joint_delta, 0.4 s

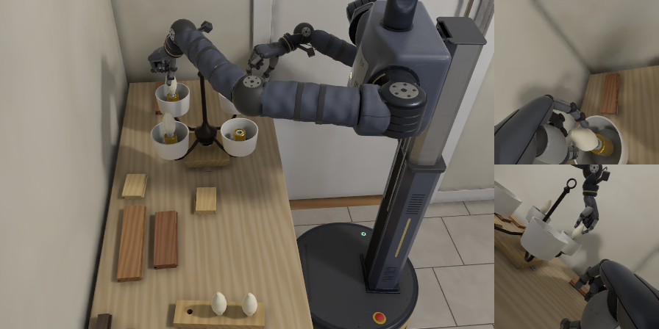R joints -29 24 35 131 79 -55 -41, 393 -325 962, 47 24 -85, 76 38 53, 32, tips 15 14 124, 15 79 126, 6 44 74, -10 40 66, -21 39 60. L joints 89 -4 -84 52 75 -59 16, 653 -147 1067, 0 0 -100, -74 67 0, 5, tips -3 -34 124, 32 -62 125, 6 -45 70, -10 -42 61, -22 -41 56. Torso joints 740. Base. Camera 389 1093 1894, 2 -72 -69, -100 -3 0

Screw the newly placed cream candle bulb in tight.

Rt500500500i500500500m500500500r500500500l500500500 L500500500499500500499515t516511500i485491500m500500500r500500500l501500499 B500500500
